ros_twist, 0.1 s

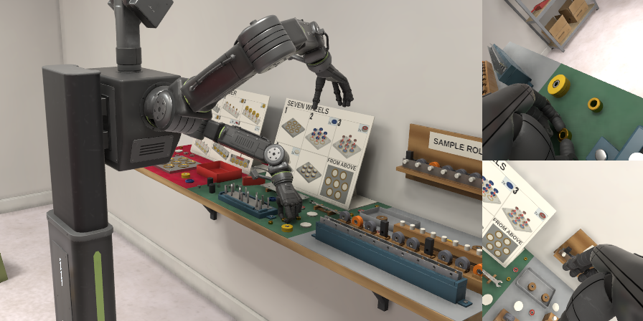R 486 -296 368, 0 0 -100, 100 0 0, 81, tips 13 -10 103, 18 89 104, 3 90 105, -11 90 102, -24 88 86. L 456 -167 -3, 0 0 -100, 26 96 0, 4, tips 14 -26 90, 15 -49 91, 6 -37 60, -8 -34 53, -18 -33 48. Base. Camera -625 -1411 640, 57 78 -27, 81 -59 1

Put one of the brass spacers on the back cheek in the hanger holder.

right_twist: {linear: {x: 0.000, y: 0.000, z: 0.000}, angular: {x: 0.00, y: 0.00, z: 0.00}}
right_gripper: {position: 0.081}
right_thumb: {thumb_x: 0.000, thumb_y: 0.000, thumb_z: 0.000}
right_index: {index_x: 0.000, index_y: 0.000, index_z: 0.000}
right_middle: {middle_x: 0.000, middle_y: 0.000, middle_z: 0.000}
right_ring: {ring_x: 0.000, ring_y: 0.000, ring_z: 0.000}
right_little: {little_x: 0.000, little_y: 0.000, little_z: 0.000}
left_twist: {linear: {x: 0.000, y: 0.001, z: 0.040}, angular: {x: 0.00, y: 0.00, z: 0.00}}
left_gripper: {position: 0.000}
left_thumb: {thumb_x: 0.000, thumb_y: 0.000, thumb_z: 0.000}
left_index: {index_x: 0.000, index_y: 0.000, index_z: 0.000}
left_middle: {middle_x: 0.000, middle_y: 0.000, middle_z: 0.000}
left_ring: {ring_x: 0.000, ring_y: 0.000, ring_z: -0.013}
left_little: {little_x: 0.000, little_y: 0.000, little_z: 0.000}
cmd_vel: {linear: {x: 0.000, y: 0.000}, angular: {z: 0.00}}
